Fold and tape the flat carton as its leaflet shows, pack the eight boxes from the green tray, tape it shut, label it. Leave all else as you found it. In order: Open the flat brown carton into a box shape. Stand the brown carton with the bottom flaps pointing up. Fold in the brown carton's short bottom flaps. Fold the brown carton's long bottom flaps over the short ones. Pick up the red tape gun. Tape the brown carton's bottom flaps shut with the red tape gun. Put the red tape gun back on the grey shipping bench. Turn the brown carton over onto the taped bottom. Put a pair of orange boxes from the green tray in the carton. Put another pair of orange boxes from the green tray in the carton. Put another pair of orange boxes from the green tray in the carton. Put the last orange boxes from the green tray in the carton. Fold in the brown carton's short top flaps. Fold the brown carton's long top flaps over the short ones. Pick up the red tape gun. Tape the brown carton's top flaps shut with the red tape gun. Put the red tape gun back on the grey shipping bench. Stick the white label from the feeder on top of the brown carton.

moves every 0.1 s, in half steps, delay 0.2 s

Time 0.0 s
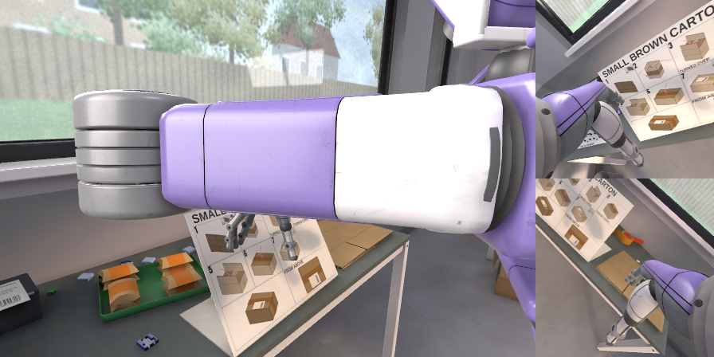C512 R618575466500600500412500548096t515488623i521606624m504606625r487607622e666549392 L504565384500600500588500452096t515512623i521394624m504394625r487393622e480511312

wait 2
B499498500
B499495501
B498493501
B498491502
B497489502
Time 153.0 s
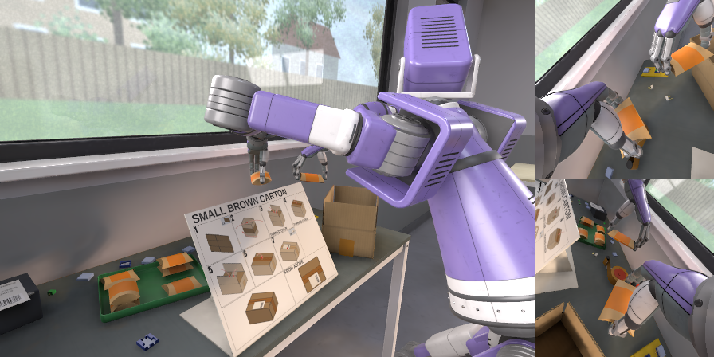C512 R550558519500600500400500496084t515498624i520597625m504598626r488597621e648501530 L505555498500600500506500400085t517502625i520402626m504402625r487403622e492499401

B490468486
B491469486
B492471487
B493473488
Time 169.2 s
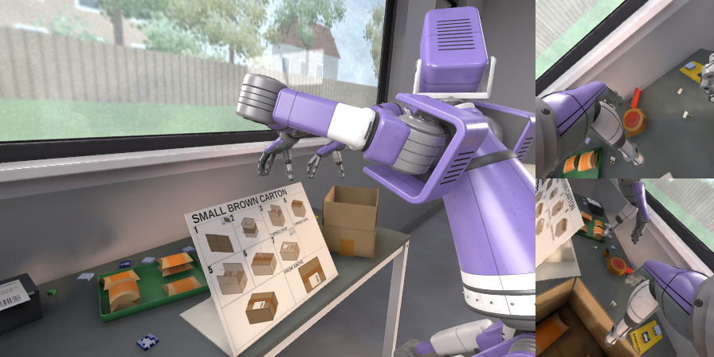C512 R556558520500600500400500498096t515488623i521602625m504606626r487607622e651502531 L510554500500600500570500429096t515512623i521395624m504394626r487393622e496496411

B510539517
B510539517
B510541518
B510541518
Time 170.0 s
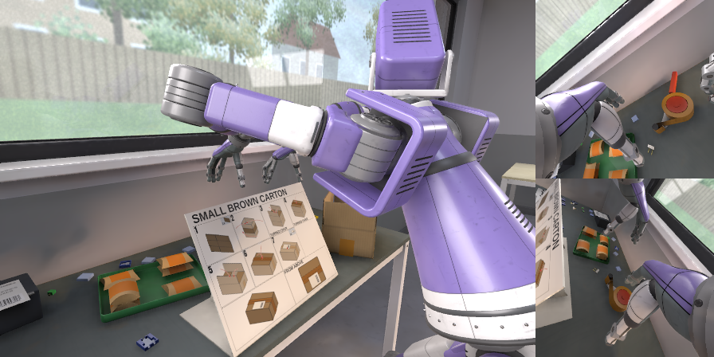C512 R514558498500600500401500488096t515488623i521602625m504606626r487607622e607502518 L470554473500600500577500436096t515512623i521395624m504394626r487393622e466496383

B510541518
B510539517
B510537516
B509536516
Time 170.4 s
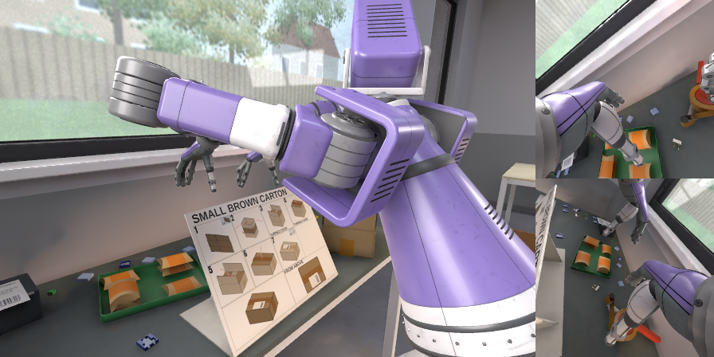C512 R493558485500600500402500483096t515488623i521602625m504606626r487607622e585502510 L451554458500600500580500440096t515512623i521395624m504394626r487393622e451496368

B509536516
B508534515
B508531514
B507528513
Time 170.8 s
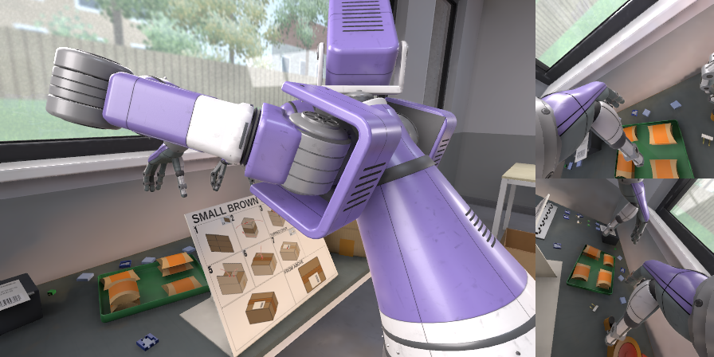C512 R475558473500600500402500478096t515488623i521602625m504606626r487607622e567502502 L435554443500600500583500444096t515512623i521395624m504394626r487393622e439496354

B507527512
B506525511
B505522510
B505519508
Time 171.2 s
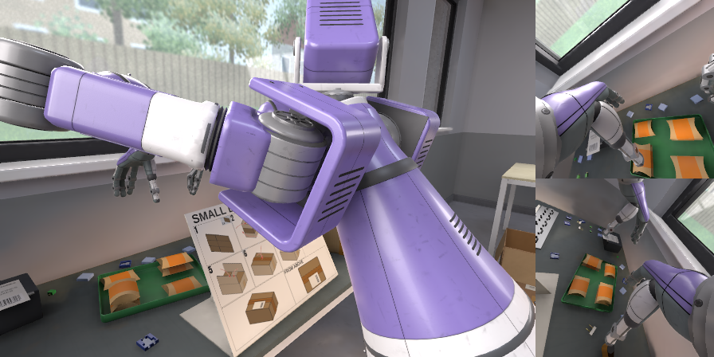C512 R462558463500600500403500474096t515488623i521602625m504606626r487607622e552502495 L422554431500600500585500447096t515512623i521395624m504394626r487393622e431496343

B505517507
B504514506
B502510505
B502507503
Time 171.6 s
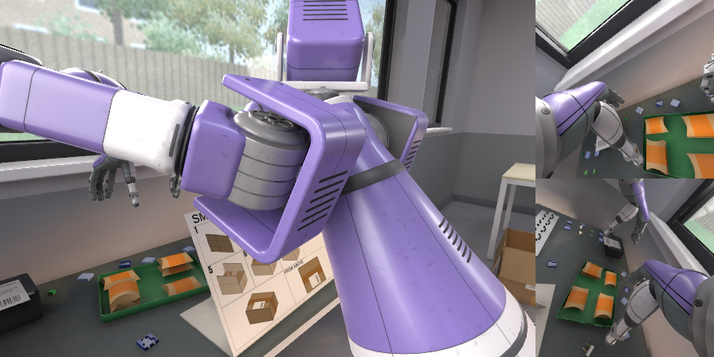C512 R453558455500600500404500472096t515488623i521602625m504606626r487607622e544502491 L414554423500600500586500449096t515512623i521395624m504394626r487393622e425496335

B501505502
hold
hold
hold
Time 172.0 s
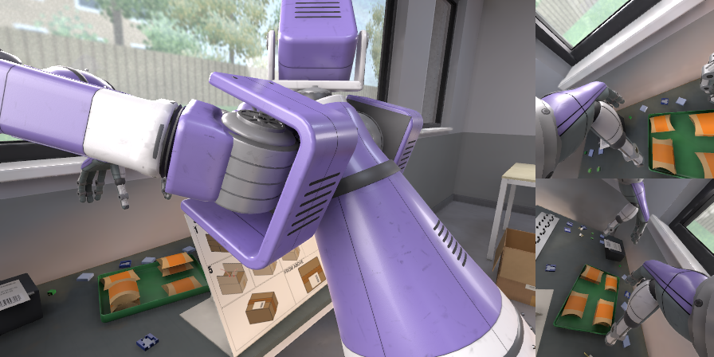C512 R450558453500600500404500471096t515488623i521602625m504606626r487607622e541502489 L412554420500600500587500450096t515512623i521395624m504394626r487393622e424496333

hold
hold
hold
hold
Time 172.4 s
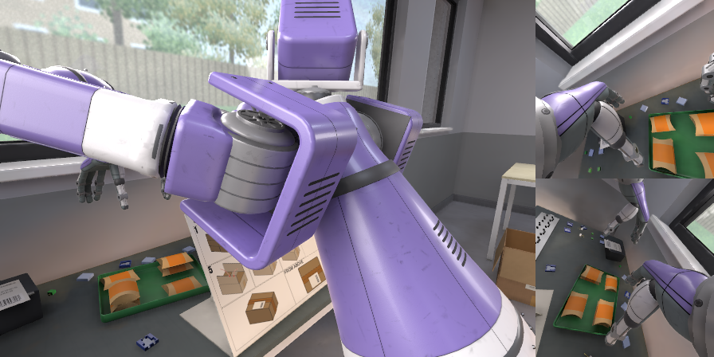C512 R450558453500600500404500471096t515488623i521602625m504606626r487607622e541503489 L412554420500600499587500450096t515512623i521395624m504394626r487393622e424496333

hold
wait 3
R490520503499494497500 L505524498498512499500
R479542505500488496500 L510550495497524497500
R468566505498480493500 L512576492498536495500
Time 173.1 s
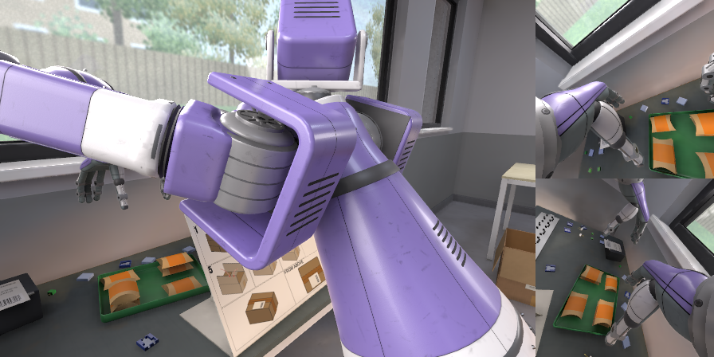C512 R449559453501600500405501470096t515488623i521602625m504606626r487607622e540503489 L412556420500600499585500447096t515512623i521395624m504394626r487393622e424497333

R461578507498476493500 L514590490498542495500e493544478
R464586506496478492500e469530491 L517598489496542494500e495542483
R468586505498480493500e451550484 L516598491497538497500e496542492
R472588507500484496500e457562484 L513596494499532497500e496542499
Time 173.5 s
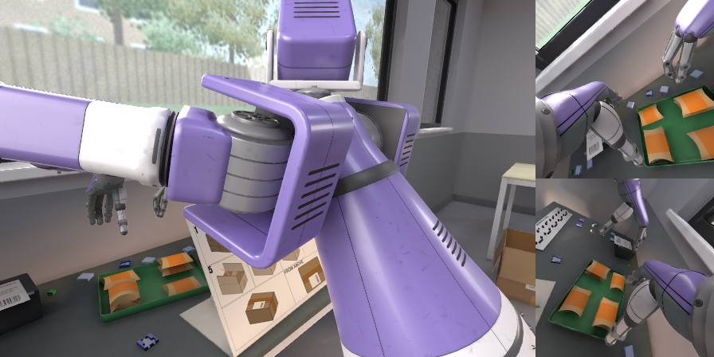C512 R443575454506600498411505456096t515488623i521602625m504606626r487607622e530512487 L415574418503600496567495426096t515512623i521395624m504394626r487393622e422506329

R482596504498486495500e464566482 L509598493497524497500e496546505
R485578505501490498500 L506580496499516497500e497536508
R490562503501494498500 L505562498501512498500
R496536500 L503536499
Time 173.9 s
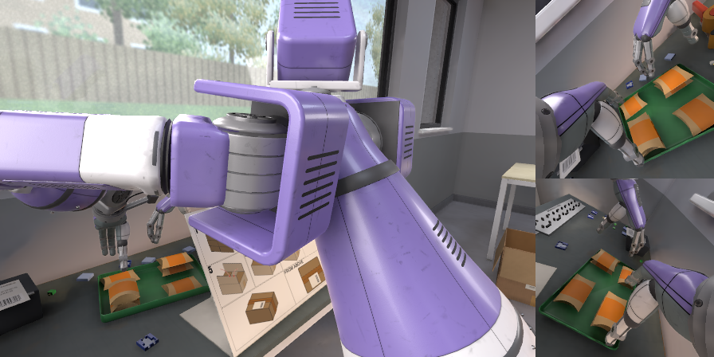C512 R438593455510599498416508446096t515488623i521602625m504606626r487607622e522524484 L417593417504600493552492415096t515512623i521395624m504394626r487393622e421514330

hold
L500500500
hold
R500500500
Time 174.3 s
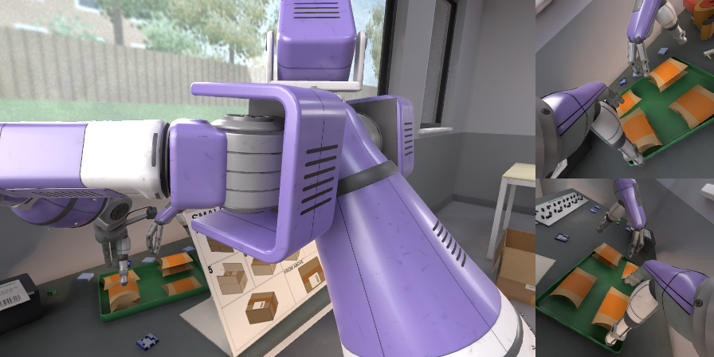C512 R437598455511599498417508446096t515488623i521602625m504606626r487607622e521527483 L418598417504600494549493413096t515512623i521395624m504394626r487393622e421516330

hold
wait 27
R500516500 L500516500
R500532500 L500530500
R500540500 L502538501
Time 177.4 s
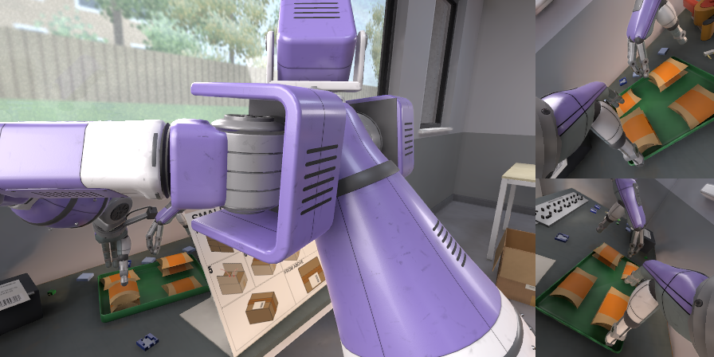C512 R437599455510599499416508446096t515488623i521602625m504606626r487607622e521527482 L418599417504600494549493413096t515512623i521395624m504394626r487393622e421517330

R499536502 L500538500500498500500
R500538500 L501538498
R498536499 L501536498
R501524498 L500522500
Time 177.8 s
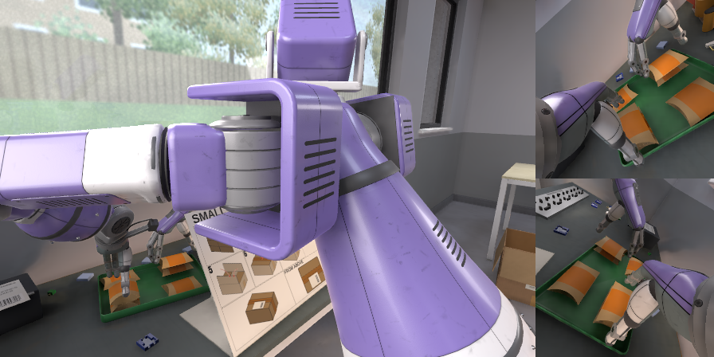C512 R437607455511599498416508446096t515488623i521602625m504606626r487607622e520532481 L418607417504600493550492414096t515512623i521395624m504394626r487393622e421522332

L500508500
hold
hold
hold
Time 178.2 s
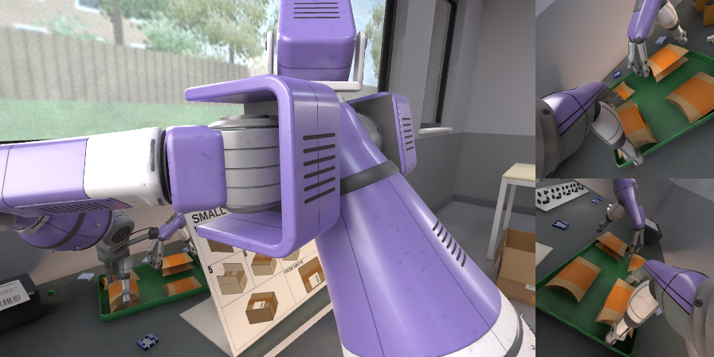C512 R437610455510599499416508446096t515488623i521602625m504606626r487607622e519534480 L418610417504600494550492414096t515512623i521395624m504394626r487393622e421524332

hold
Rt500510502i500496500m500494500r500494500 Lt500496501i500504501m500505499r500506500
Rt500516502i500491500m500489500r500489500 Lt500490501i500510501m500511499r500511500
Rt500515501i500492500m500489500r500488500 Lt500490501i500510501m500511500r500512500
Rt500499500i500506498m500489499r500489500 Lt499488500i500511500m500511500r500511500
Rt500503501i500503500m500502500r500499500 Lt499496501i500500501m500499500r500501500
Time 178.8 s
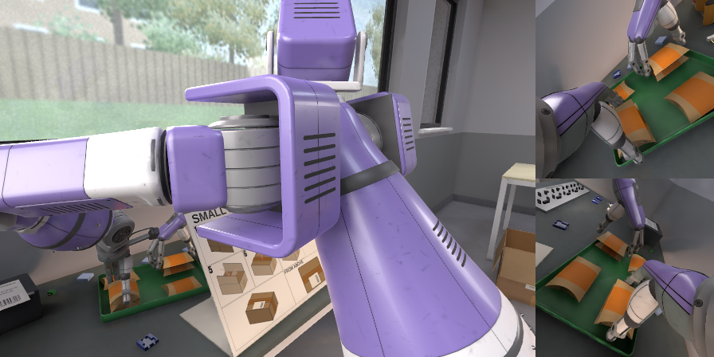C512 R437610455510599499416508446087t515496624i521597626m504598626r487598622e520534480 L418610417504600494550492414088t516505624i521402626m504402625r487401622e421524332

Rt499510502i500500501 Lt500490502i500500501m500498500r500501500
Rt499517502i500493502m500504500r500503500 Lt499486502i500503501m501499500
Rt499512501m500499500r500498500 Lt500488502m501502500
Rt500510501i500494501m500497500 Lt499488501i500507501m500504500
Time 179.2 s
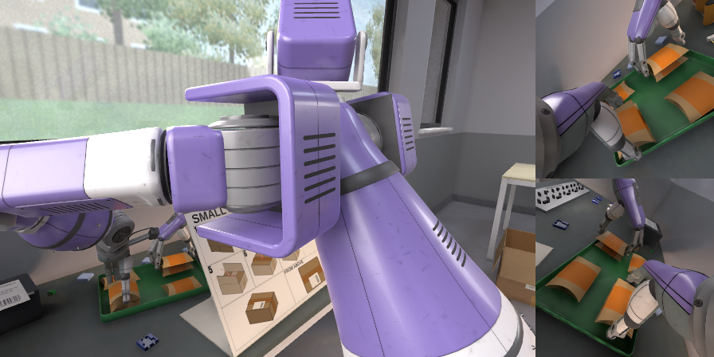C512 R437610455510599499416508446087t516497625i521600626m504599626r487598621e520534480 L418610417504600494550492414086t516503625i521403626m503402625r487403621e421524332

Rm500496500r501496501 Lr501503501
Rm500497500r501496501
Rt500510501 Lt500489501
hold
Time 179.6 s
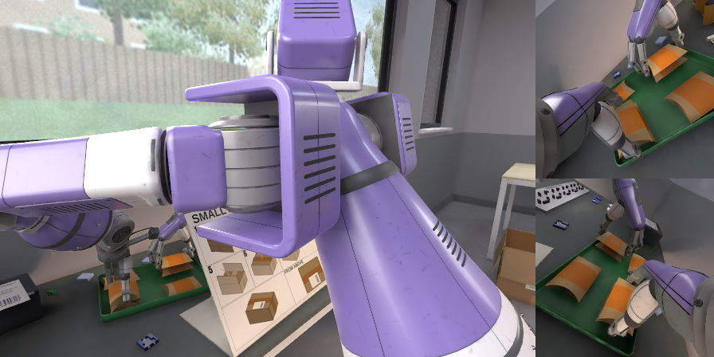C512 R437610455511599499416508446085t516498625i521598626m504598625r487598621e519534480 L418610417504600494550492414084t515503625i521403626m504403625r487403621e421524332

hold
R500486500e499486502 L500486500
R500460500e502470507 L500460500
R500434500e508458514 L499436502500498500500r500501500
R507428498500502500500e515456516 L497426501500494500500e498456489
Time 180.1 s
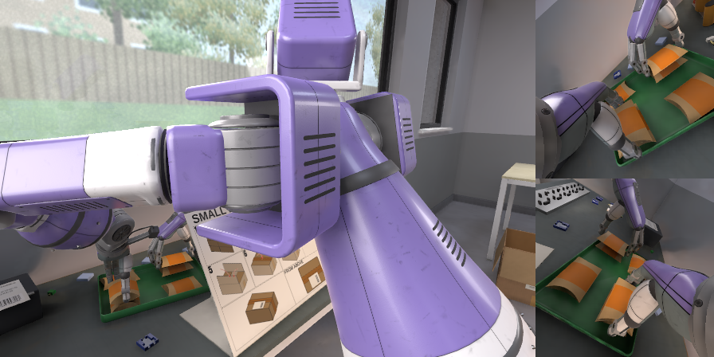C512 R437606455510599499416508446085t516498625i521598626m504598625r487598622e520531481 L418606417504600494550492414084t516503625i521404626m504403625r487403622e421522331

R513420499501508503500 L494414504501486503500e500452494
R522412499502516505500 L490406509503474503500
R529406498502520507500 L487398512503466503500
R531404497502520507500 L485394512503464503500
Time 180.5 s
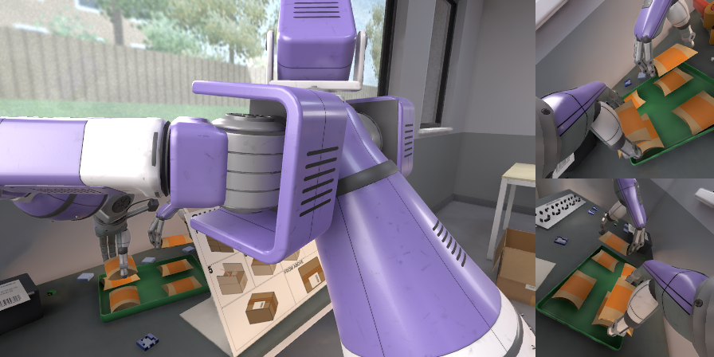C512 R440589455508600499413507451085t516498625i521598626m504598625r487598622e525520485 L417589418503600495559494419084t516503625i521404626m504403625r487403622e421513329

R534404495502520507500e554436516 L484392513503464503500e502450511
R534404495500520506500e530462507 L486396514503464503500e506446519
R529412496500520506500e545450506 L487402512502468505500e508448518
R526430499500516504500 L490422509503472503500
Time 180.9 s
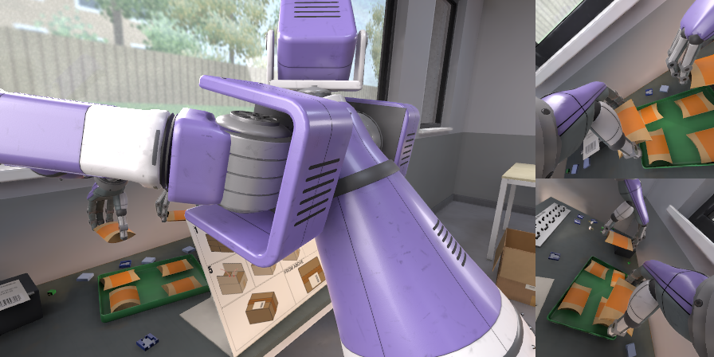C512 R446569454503600500407502464085t516498625i521598626m504598625r487598622e536509489 L413566420502600499578498438084t516503625i521404626m504403625r487403622e422503331

R518448498501510503500 L491444507501480503500
R507478498 L495476502
hold
R497500501500500500500
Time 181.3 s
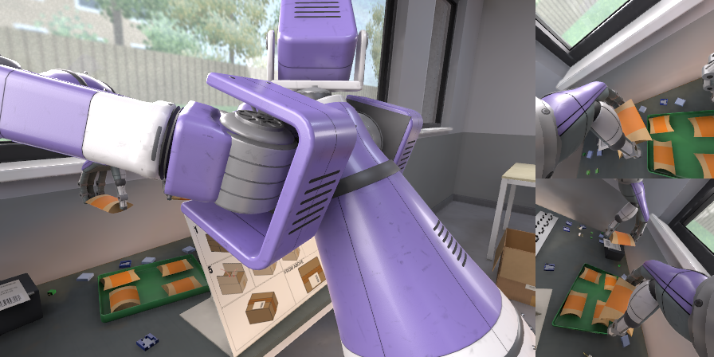C512 R450558454500600500404500472085t516498625i521598626m504598625r487598622e542502489 L412554422500600500587500450084t516503625i521404626m504403625r487403622e423497334

R500500500
hold
B500499500
B499497499
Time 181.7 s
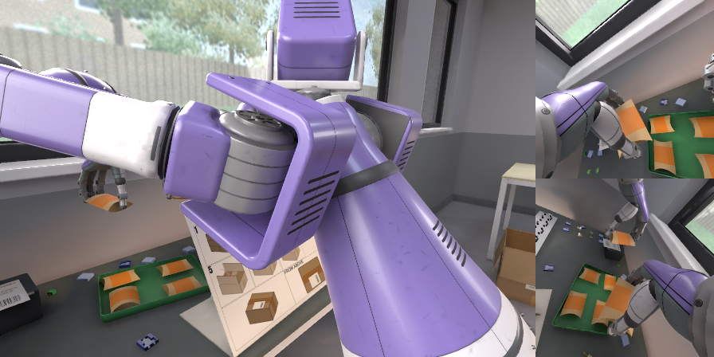C512 R450558454500600500404500472085t516498625i521598626m504598625r487598622e542502489 L412554422500600500586500450084t516503625i521404626m504403625r487403622e423497334

B498494497
B497491496
Ri500496501r500497500 B497488495
B496485493
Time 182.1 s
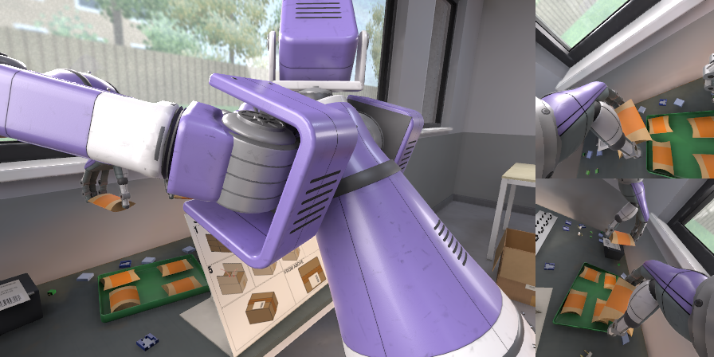C512 R453558456500600500404500473085t516498625i521598626m504598625r487598622e544502491 L414554424500600500586500449084t516503625i521404626m504403625r487403622e425497336

B495482492
B494480491
B494477490
B493475488
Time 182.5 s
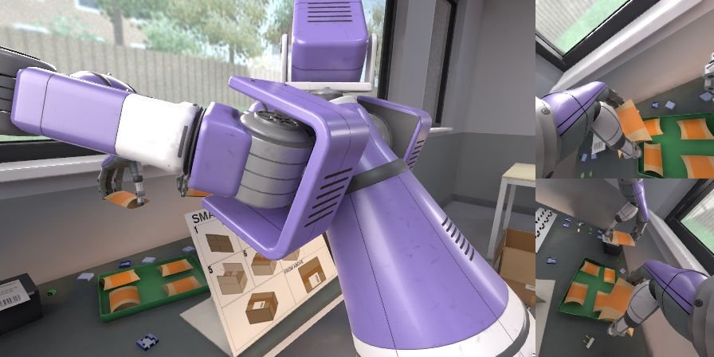C512 R461558462500600500403500475085t516498625i521599626m504598625r487598621e553502495 L421554431500600500585500447084t516503625i521404626m504403625r487403622e430497343

B492472488
B492470487
B491467486
B490466484
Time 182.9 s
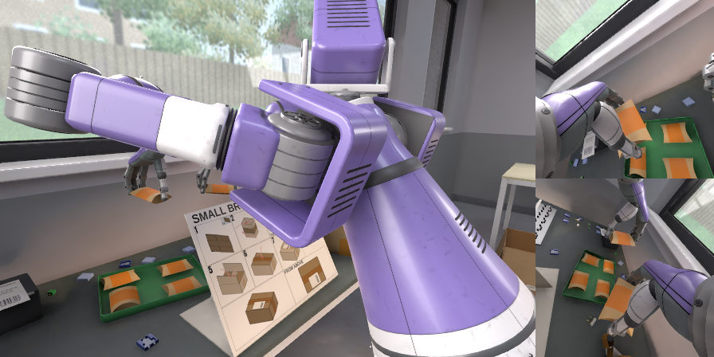C512 R473558472500600500402500478085t516498625i521599626m504598625r487598621e567502502 L433555443500600500583500444084t516503625i521404626m504403625r487403622e439497355

B490465484
B489463483
B489462483
B489460482
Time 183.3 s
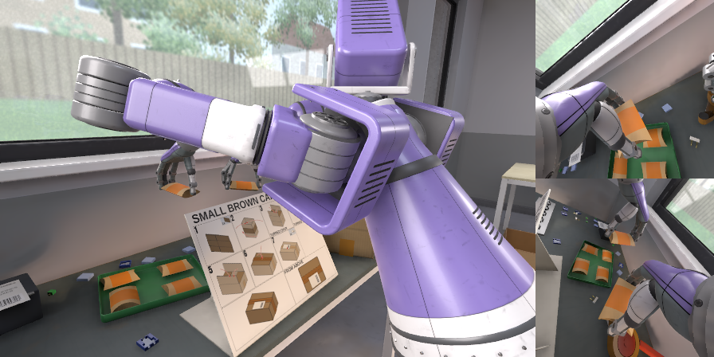C512 R491558485500600500401500483085t516498625i521599626m504598625r487598621e586502510 L449554457500600500580500440084t516503625i521404626m504403625r487403622e451497369

B489460483
B488460482
B488460482
B488459481
